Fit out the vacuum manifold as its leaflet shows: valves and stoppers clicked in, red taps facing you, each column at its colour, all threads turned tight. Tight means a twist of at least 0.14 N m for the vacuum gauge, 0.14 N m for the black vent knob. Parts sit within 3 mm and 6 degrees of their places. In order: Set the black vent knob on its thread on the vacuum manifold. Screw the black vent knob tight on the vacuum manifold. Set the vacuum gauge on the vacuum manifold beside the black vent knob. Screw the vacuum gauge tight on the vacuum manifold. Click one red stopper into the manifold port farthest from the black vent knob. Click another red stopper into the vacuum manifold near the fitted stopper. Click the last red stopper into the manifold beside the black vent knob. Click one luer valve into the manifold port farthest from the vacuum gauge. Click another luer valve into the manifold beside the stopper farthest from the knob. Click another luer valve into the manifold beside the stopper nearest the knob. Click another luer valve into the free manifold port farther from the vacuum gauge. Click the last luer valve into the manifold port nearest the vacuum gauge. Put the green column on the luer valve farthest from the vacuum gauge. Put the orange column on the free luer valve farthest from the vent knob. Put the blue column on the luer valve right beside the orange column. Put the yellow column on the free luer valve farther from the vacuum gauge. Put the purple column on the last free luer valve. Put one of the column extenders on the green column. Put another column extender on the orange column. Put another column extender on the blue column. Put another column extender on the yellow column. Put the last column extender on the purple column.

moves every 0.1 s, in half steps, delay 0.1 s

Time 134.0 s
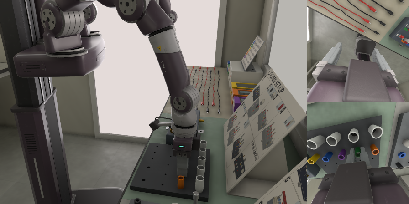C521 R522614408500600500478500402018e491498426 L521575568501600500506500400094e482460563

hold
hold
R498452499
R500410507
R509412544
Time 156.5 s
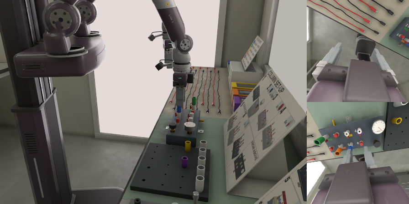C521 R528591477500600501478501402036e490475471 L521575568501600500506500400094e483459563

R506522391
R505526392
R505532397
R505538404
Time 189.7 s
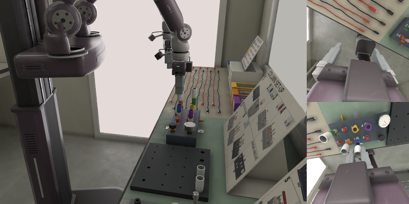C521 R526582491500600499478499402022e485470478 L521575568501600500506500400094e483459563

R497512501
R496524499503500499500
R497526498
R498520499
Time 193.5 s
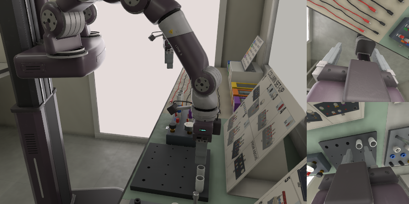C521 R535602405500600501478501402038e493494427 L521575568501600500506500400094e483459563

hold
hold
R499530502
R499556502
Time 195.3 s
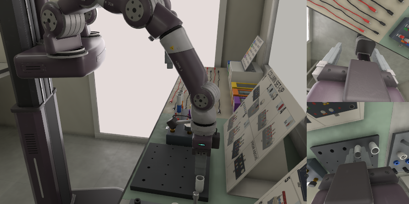C521 R535607405501600500478500402022e494498427 L522575568500600500506500400094e483459563

R503428567
R504434590
R504444602
R503454606
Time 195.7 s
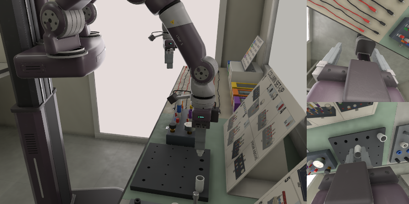C521 R536594421501600499478499402022e493484437 L521575568500600500506500400094e483459563

R504460609
R505466610
R504470612
R504474612
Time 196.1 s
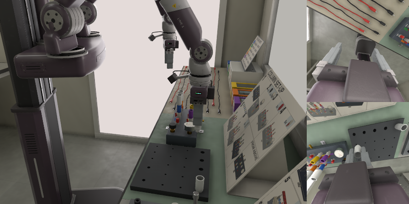C521 R537587444500600499478499402022e493477451 L521575568500600500506500400094e483459563

R504478612
R505480614
R503482613
R503486613
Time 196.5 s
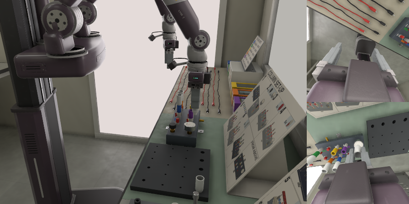C521 R538583467500600499478499402022e492474465 L521575568501600500506500400094e483459563

R503490610
R502494593
R502498572
R502500540
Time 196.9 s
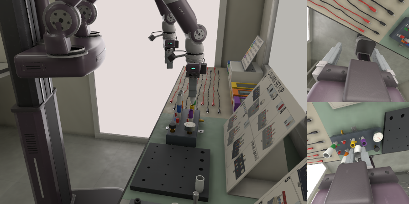C521 R539582486500600499478499402022e492475476 L521575568501600500506500400094e483459563

R500500514
hold
hold
hold
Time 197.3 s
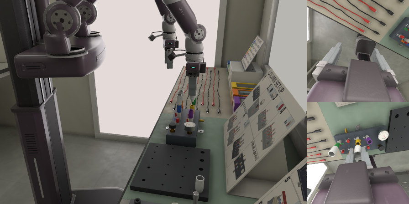C521 R539582488500600500478500402022e492475477 L521575568501600500506500400094e483459563

hold
R498510499500502500500
R497522498
R497524498
R498520499e503522499 Le503502502
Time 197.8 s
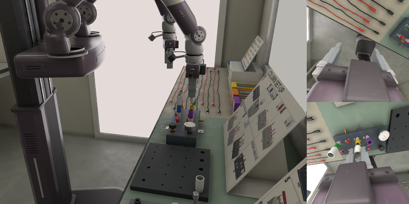C521 R539585488500600500477499403022e493478477 L521575568501600500506500400094e483459563

R500516500
R497516501
R496510499
hold
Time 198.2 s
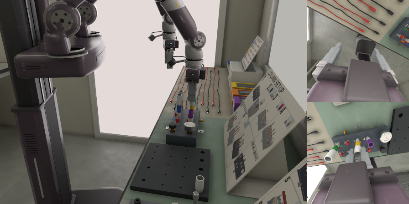C521 R539589488500600500477500403022e494481477 L521575568501600500506500400094e483459563

hold
R498500499502500501516
hold
hold
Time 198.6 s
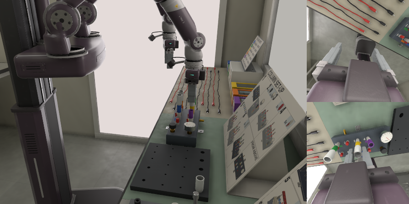C521 R539589488500600500477500403038e494481477 L521575568501600500506500400094e483459563

hold
hold
hold
R498464499
R498434492
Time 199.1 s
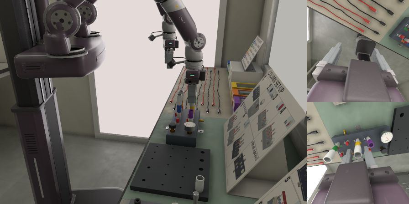C521 R539587488500600500477500403038e493479476 L521575568500600500506500400094e483459563

R494444455
R491476414
R492498391
R492506386
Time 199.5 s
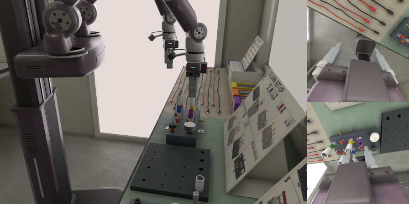C521 R538580474500600501477501403038e491473468 L521575568501600500506500400094e483459563

R491510388
R489512388
R489514388
R489516388
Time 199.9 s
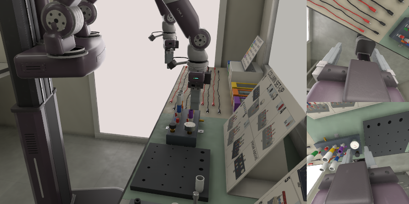C521 R536583453500600501478501403038e491473458 L521575568501600500506500400094e483459563

R490518390
R489520391496500499500
R489524391
R491526392
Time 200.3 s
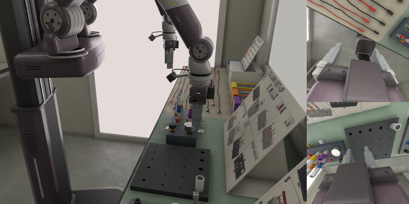C521 R534588428500600500478500403038e491478442 L521575568501600500506500400094e483459563

R489528391
R490532394
R491538395
R491542402
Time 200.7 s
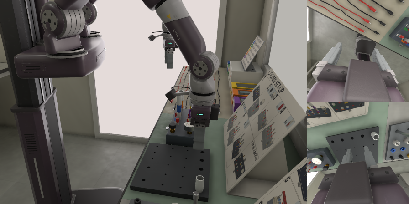C521 R533593409500600501478501403038e491484431 L521575568501600500506500400094e483459563

R492542420
R492534444
R494520469
hold
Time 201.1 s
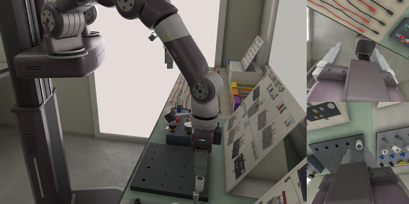C521 R532602393500600501478501403038e491496421 L521575568501600500506500400094e483459563

hold
hold
R499528502
R499556502
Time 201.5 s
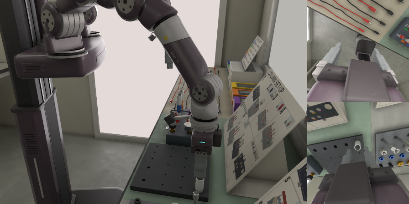C521 R532604393500600500478500403038e491498420 L521575568501600500506500400094e483459563

R498554503
R499534502
R499514502
hold
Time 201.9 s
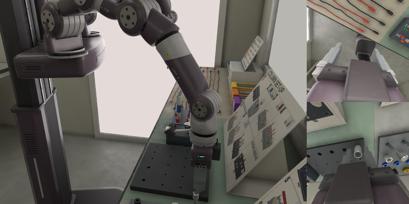C521 R532613393500600500478500403038e492505420 L522575568501600500506500400094e483459563

hold
R496498502500500500481
hold
hold
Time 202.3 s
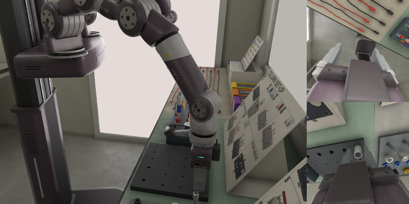C521 R532613393500600500478500403022e492505420 L521575568501600500506500400094e483459563

hold
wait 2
R499472502
R500446507
R502428533
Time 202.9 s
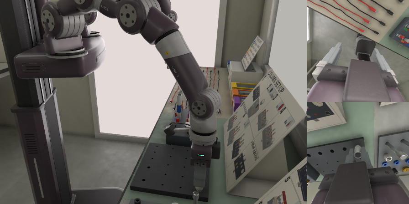C521 R532608394500600500478500403022e492501420 L522575568500600500506500400094e483459563

R501426566
R503432592
R504444602
R505454607
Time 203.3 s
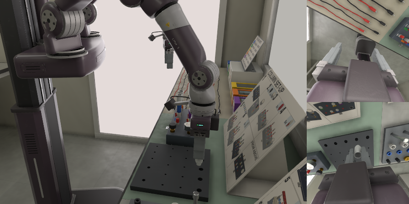C521 R533594410500600499478499403022e491485431 L521575568500600500506500400094e483459563

R505460607
R504464612
R506468613
R505474614
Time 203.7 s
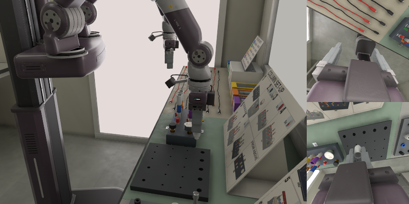C521 R534587432500600499477499403022e491477445 L521575568500600500506500400094e483459563

R505476614
R505480614
R505482614503500499500
R503486613
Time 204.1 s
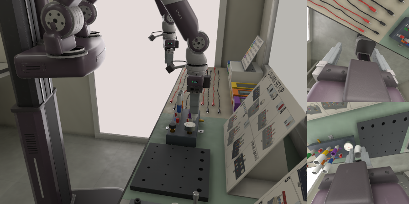C521 R535584453500600499477499403022e491473455 L521575568500600500506500400094e483459563

R504488612
R504494594
R502498572
R502500540
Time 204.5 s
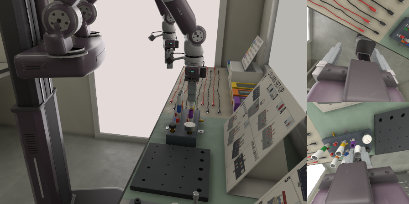C521 R536582473500600499477499403022e491472467 L521575568501600500506500400094e483459563

R500500514
hold
hold
hold
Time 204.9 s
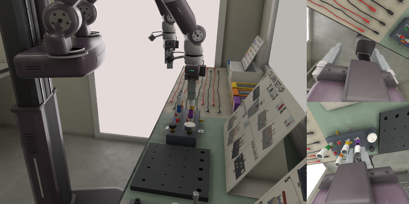C521 R537582477500600500477500403022e491473470 L521575568501600500506500400094e483459563

R497512501
R494522501502498501500
R496524499
R498520499
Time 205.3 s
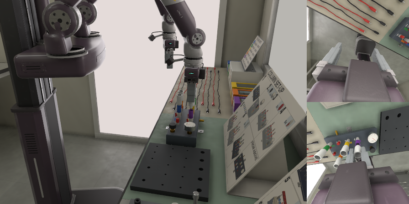C521 R536586477499600500478500402022e492475470 L521575568501600500506500400094e483459563

R498518499
R497516501
R497512501
hold
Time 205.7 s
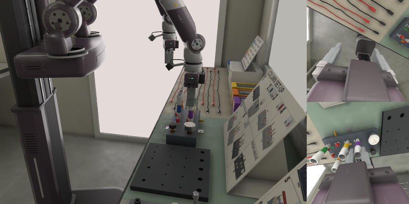C521 R536589477500600500478500402022e494478470 L521575568501600500506500400094e483459563

hold
R498500499500500500516
hold
hold
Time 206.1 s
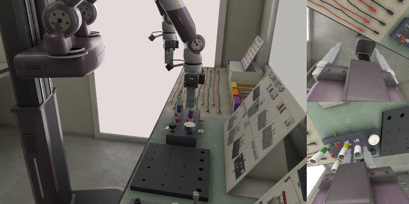C521 R536589477499600500478500402038e494478470 L521575568501600500506500400094e483459563

R497498501
hold
hold
hold
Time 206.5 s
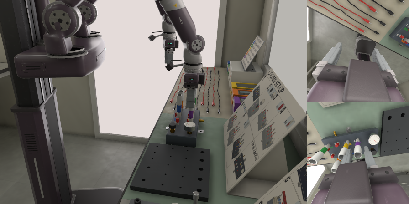C521 R536590477500600500478500402038e494478471 L521575568501600500506500400094e483459563

R500460500
R497422501
R483406503
R468414505
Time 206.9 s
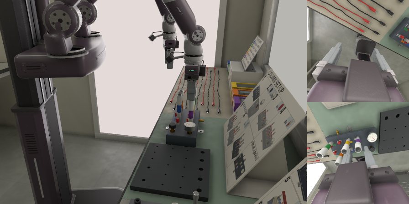C521 R536580477500600500478500402038e491473470 L522575568500600500506500400094e483459563

R467436506500500500500
R475462505
R486484503
hold
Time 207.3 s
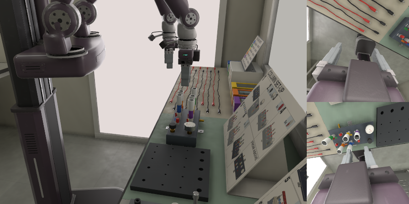C521 R530568478501600500478500402038e483462470 L521575568501600500506500400094e483459563

hold
hold
hold
hold
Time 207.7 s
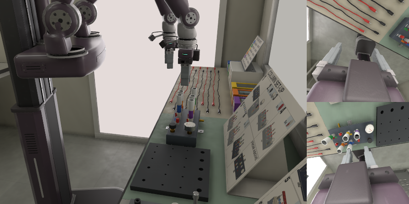C521 R530568478500600500478500402038e483461470 L521575568501600500506500400094e483459563

hold
hold
hold
hold
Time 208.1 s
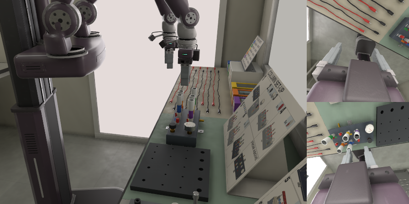C521 R530568478500600500478500402038e483462470 L521575568501600500506500400094e483459563

hold
hold
hold
hold
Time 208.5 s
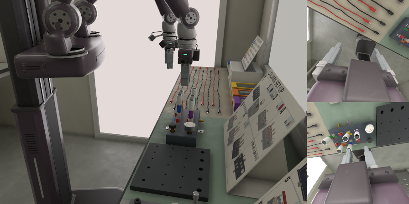C521 R530568478500600500478500402038e483462470 L521575568501600500506500400094e483459563

done
